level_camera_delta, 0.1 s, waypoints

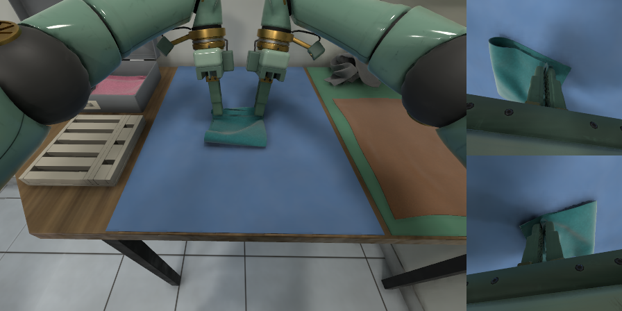R 59 266 374, -15 94 -30, 4 -30 -95, 7. L -35 263 372, 10 95 -30, 2 30 95, 4. Base. Head 0 49. Camera 294, 0 75 66, 100 0 0

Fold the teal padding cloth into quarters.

R500498502500500500521 L500498500500500501522 B500499500 E500499
